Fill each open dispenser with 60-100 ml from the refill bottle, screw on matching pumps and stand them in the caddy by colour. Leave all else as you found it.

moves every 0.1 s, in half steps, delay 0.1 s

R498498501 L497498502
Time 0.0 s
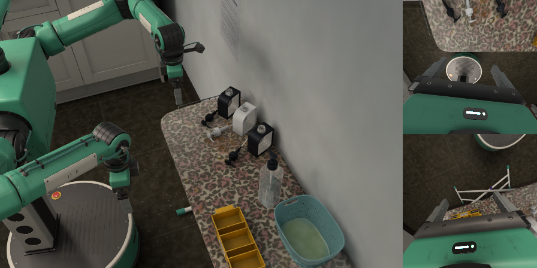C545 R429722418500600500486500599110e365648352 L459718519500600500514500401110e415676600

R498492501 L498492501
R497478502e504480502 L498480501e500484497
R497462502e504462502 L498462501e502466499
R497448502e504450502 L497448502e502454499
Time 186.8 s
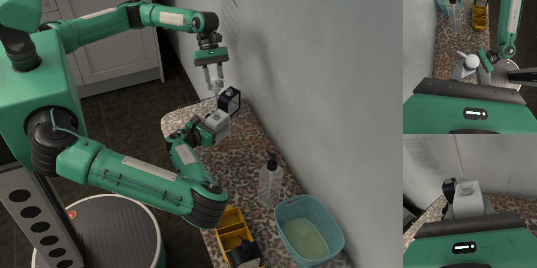C545 R497755516570521569570499429050e481708397 L492714516513576437402500480031e416693609

hold
R497498502
L496498501
hold
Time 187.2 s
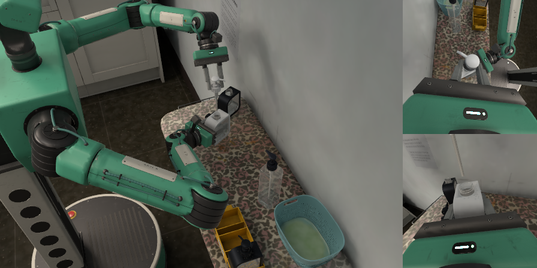C545 R496755517570521569570500429050e481708397 L492714516513576437402500480031e416693609

hold
hold
hold
hold
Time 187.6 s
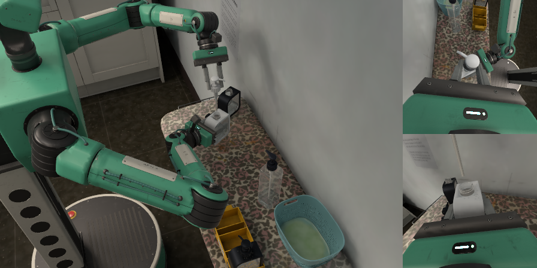C545 R496755517570521569570500429050e481708397 L491714516513576437402500480031e416693609

hold
hold
hold
hold
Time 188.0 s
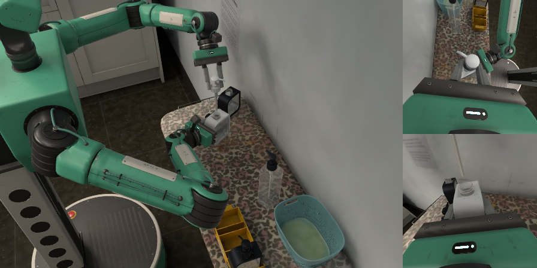C545 R496755517570521569570500429050e481708397 L491714516513576437402500480031e416693609

hold
hold
hold
hold
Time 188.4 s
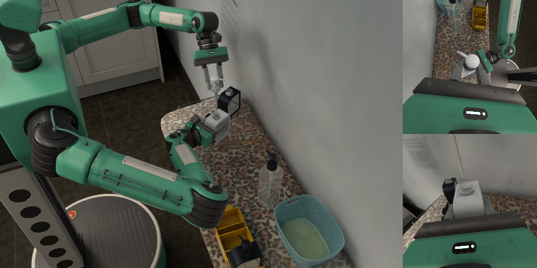C545 R496755517570521569570500429050e481708397 L491714516513576437402500480031e416693609

hold
hold
hold
hold
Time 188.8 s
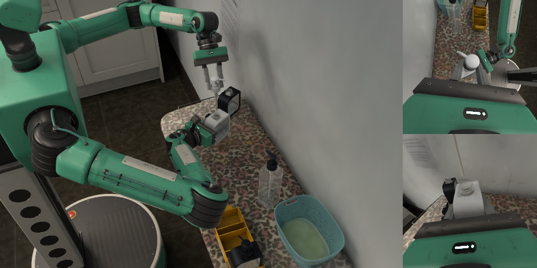C545 R496755517570521569570500429050e481708397 L491714516513576437402500480031e416693609

hold
hold
hold
hold
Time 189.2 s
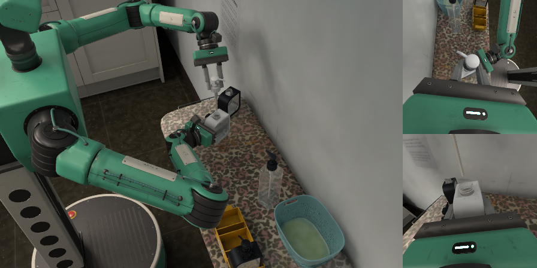C545 R496755517570521569570500429050e481708397 L491714516513576437402500480031e416693609

hold
hold
hold
hold
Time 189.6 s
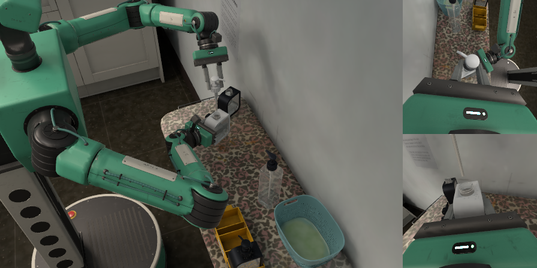C545 R496755517570521569570500429050e481708397 L491714516513576437402500480031e416693609

hold
hold
hold
hold
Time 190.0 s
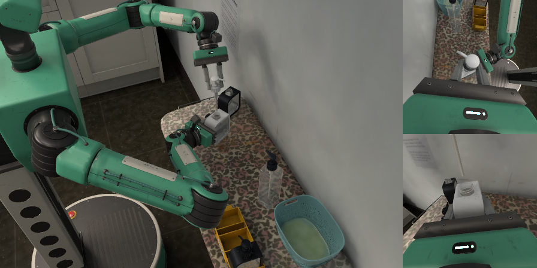C545 R496755517570521569570500429050e481708397 L491714516513576437402500480031e416693609

hold
hold
hold
hold
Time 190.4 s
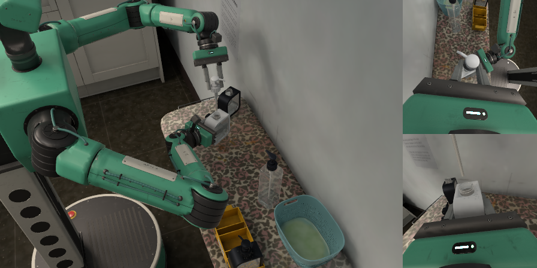C545 R496755517570521569570500429050e481708397 L491714516513576437402500480031e416693609

hold
hold
hold
hold
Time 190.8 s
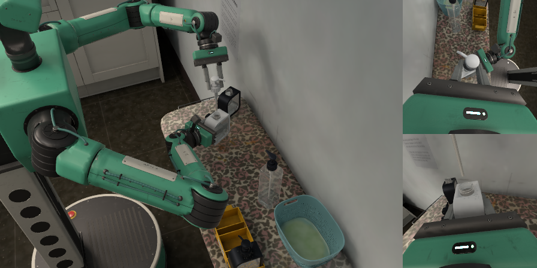C545 R496755517570521569570500429050e481708397 L491714516513576437402500480031e416693609

hold
hold
hold
hold
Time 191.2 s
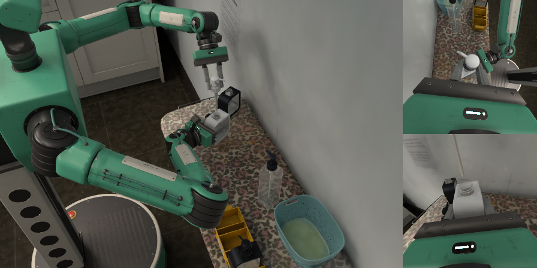C545 R496755517570521569570500429050e481708397 L491714516513576437402500480031e416693609

hold
hold
hold
hold
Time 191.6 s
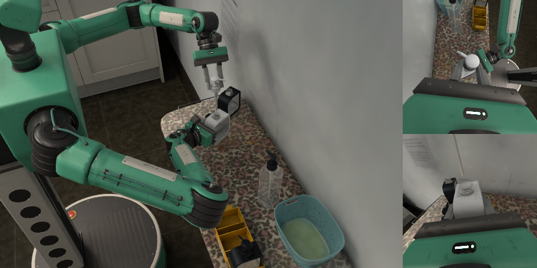C545 R496755517570521569570500429050e481708397 L491714516513576437402500480031e416693609

hold
hold
hold
hold
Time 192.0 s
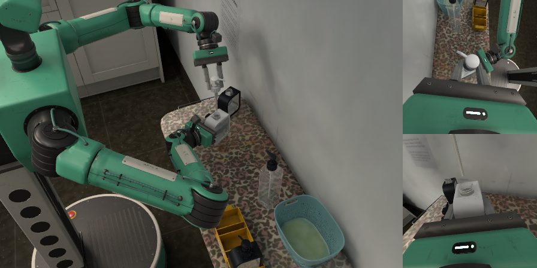C545 R496755517570521569570500429050e481708397 L491714516513576437402500480031e416693609

hold
hold
hold
L500512500
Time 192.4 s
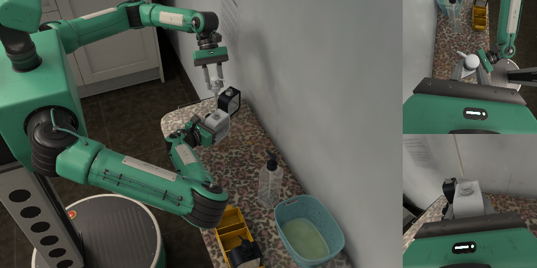C545 R496755517570521569570500429050e481708397 L491714516513576437402500480031e416693609

L500530500
L499556498
L500576500
L500590500
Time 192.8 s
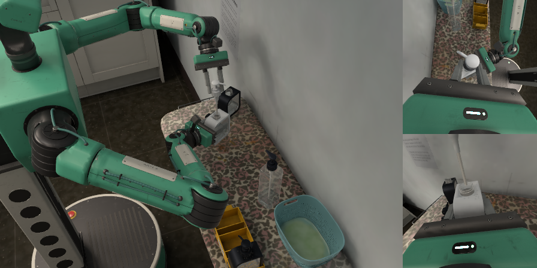C545 R496755517570521569570500429050e481708397 L492723516513576437402500480031e415699609

L500586500
L499566498
L499542498
L498518501
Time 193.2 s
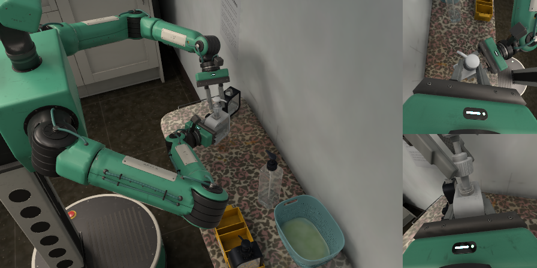C545 R497756517570521569570500429050e481708397 L492738516512576437402500480031e413705609

L498504501
hold
hold
hold
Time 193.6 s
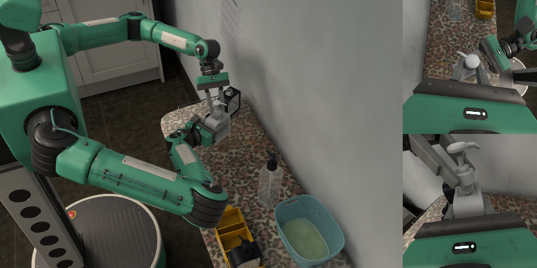C545 R497756517570521569570500429050e481708397 L492741516512576437402500480031e413706608

hold
hold
hold
hold
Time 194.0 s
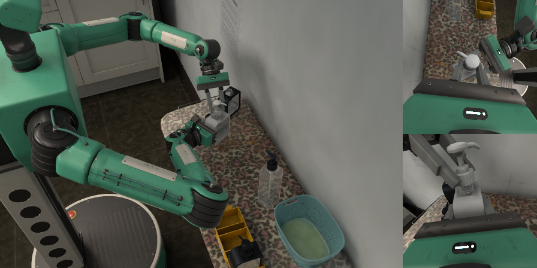C545 R497756517570521569570500429050e481708397 L492741516512576437402500480031e413706608

hold
hold
hold
hold
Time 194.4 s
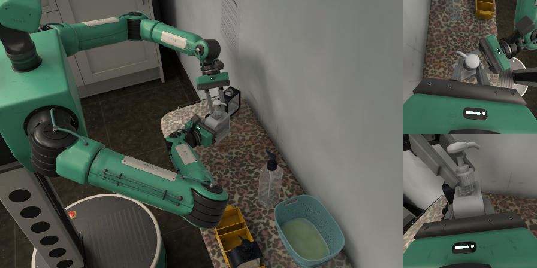C545 R497755517570521569570500429050e481708397 L492741516512576437402500480031e413706608

hold
hold
hold
hold
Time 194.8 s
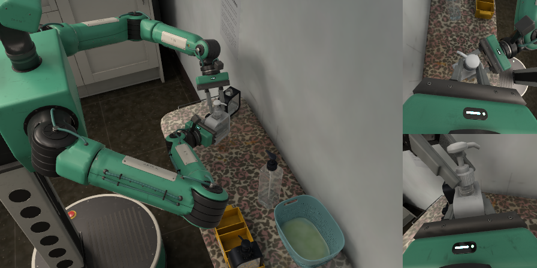C545 R497755517570521569570500429050e481708397 L492741516512576437402500480031e413706608

hold
hold
hold
hold
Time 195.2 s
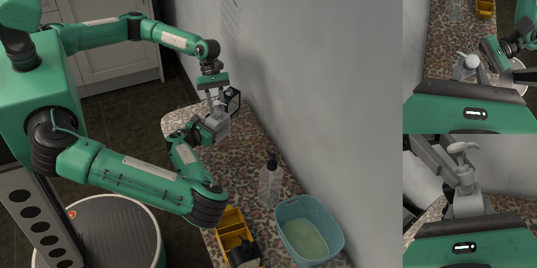C545 R497755517570521569570500429050e481708397 L492741516512576437402500480031e413706608

hold
hold
hold
hold
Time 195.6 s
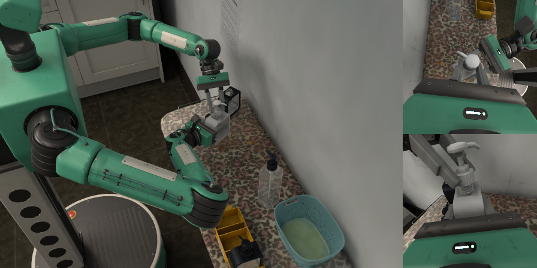C545 R497756517570521569570500429050e481708397 L492741516512576437402500480031e413706608

hold
hold
hold
hold
